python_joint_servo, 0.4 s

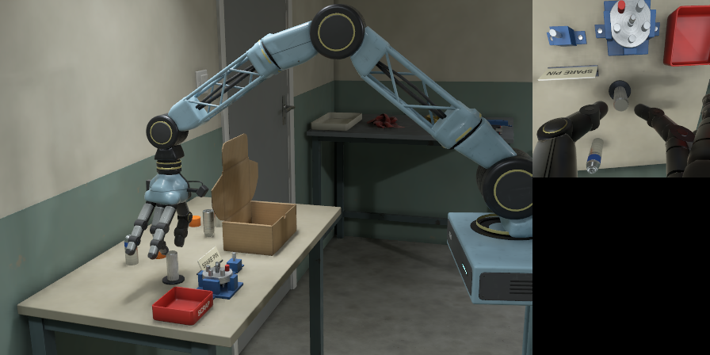R joints 3 44 -1 80 4 55 -78, 845 -43 101, 2 4 -100, 31 95 5, 42, tips 0 -33 176, 30 122 159, 0 31 178, -30 124 157. Torso joints 468. Camera 410 1444 641, 13 -96 -24, -99 -12 -3
arm.servo_j([0.061, 0.761, -0.015, 1.403, 0.068, 0.964, -1.363])
arm.gripper.move(0.042)
arm.move_thumb(0.000, -0.033, 0.176)
arm.move_index(0.030, 0.122, 0.159)
arm.move_middle(0.000, 0.031, 0.178)
arm.move_ring(-0.030, 0.124, 0.157)
torso.move(0.468)

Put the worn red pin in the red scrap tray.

arm.servo_j([0.078, 0.620, 0.054, 1.629, -0.006, 0.880, -1.578])
arm.gripper.move(0.027)
arm.move_thumb(0.000, -0.028, 0.176)
arm.move_index(0.030, 0.125, 0.157)
arm.move_middle(0.000, 0.024, 0.177)
arm.move_ring(-0.030, 0.124, 0.158)
